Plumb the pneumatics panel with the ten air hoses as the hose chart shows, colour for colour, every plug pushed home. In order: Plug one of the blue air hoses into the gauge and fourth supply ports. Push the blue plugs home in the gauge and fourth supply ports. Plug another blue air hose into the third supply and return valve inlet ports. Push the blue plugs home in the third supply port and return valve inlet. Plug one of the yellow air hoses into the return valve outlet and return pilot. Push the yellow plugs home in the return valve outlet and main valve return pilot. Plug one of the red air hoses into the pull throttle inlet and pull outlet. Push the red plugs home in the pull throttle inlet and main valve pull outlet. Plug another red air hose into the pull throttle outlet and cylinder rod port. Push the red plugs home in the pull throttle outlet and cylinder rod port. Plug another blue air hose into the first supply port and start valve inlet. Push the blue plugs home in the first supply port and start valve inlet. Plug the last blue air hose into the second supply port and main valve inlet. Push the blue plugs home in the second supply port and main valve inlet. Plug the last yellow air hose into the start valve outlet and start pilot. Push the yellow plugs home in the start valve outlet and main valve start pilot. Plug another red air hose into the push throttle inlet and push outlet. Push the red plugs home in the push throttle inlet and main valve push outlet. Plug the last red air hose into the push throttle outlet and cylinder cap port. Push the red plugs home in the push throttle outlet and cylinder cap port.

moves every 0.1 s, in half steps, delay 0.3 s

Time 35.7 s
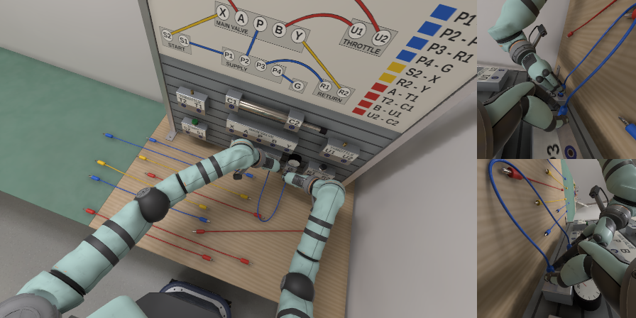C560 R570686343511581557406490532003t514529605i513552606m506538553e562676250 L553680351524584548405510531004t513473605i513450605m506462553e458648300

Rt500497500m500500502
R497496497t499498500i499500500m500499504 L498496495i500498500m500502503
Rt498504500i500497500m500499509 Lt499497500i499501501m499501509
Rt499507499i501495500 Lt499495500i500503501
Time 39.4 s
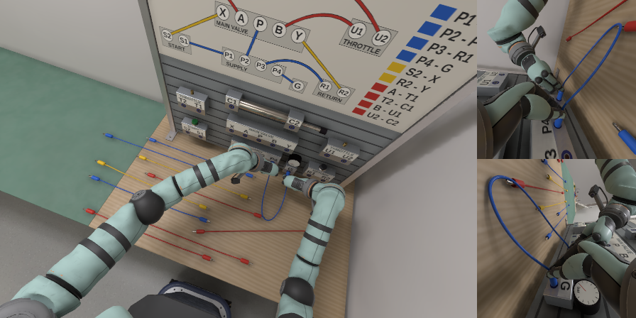C560 R569686341510582557406490531000t514536605i515544606m506538553e563676250 L551679347524584548406510531000t513463605i514455606m506462553e458649300

hold
hold
hold
hold
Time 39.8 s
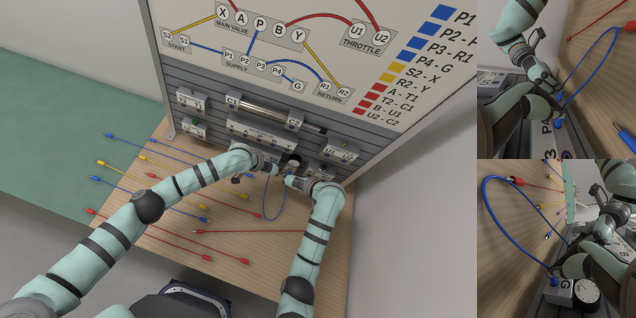C560 R569685341510582557406490531000t514537605i515544606m506538553e563676250 L551679347524584548406510531000t513463605i514455606m506462553e458649300

R505504509t502527487i504474485m500500501 L500504511t502473487i505527485m500501501
R502502501t500511495i501488494m500499504 L497504503t501489495i502513494m500501504
R502500501t499492499i499506499m500500505 L497502501t499509499i499495499m500501504
R502496501t499485499i499513499m500499507e495502502 L498496499t499516499i498489499m500499506
